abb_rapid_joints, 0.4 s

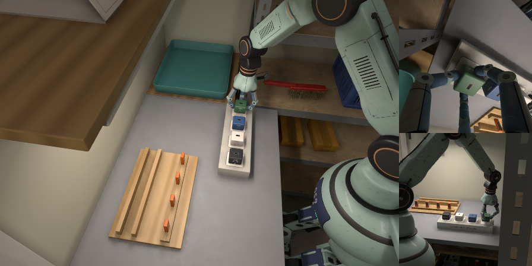R joints 45 36 100 14 41 -146, 349 -348 880, 2 7 -100, -1 100 7, 38, tips 0 -21 142, 27 11 145, -28 12 145. Torso joints 278. Base. Camera 398 439 1597, 9 -64 -76, -99 -17 2
MoveAbsJ [45.2,36.0,100.4,14.2,41.3,-146.2], vmax, fine, tool0;
g_MoveTo 37.5;
Set_thumb [0.0,-20.8,142.4];
Set_index [27.1,11.3,144.8];
Set_middle [-27.8,11.7,144.9];
Set_torso [278.1];
Set_base [0.0,0.0,0.0];

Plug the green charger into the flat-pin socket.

MoveAbsJ [45.0,37.7,100.2,14.5,39.9,-146.5], vmax, fine, tool0;
g_MoveTo 22.6;
Set_thumb [0.0,-4.7,134.3];
Set_index [-13.9,-2.9,118.8];
Set_middle [13.2,-2.4,119.0];
Set_base [0.0,-0.1,0.0];
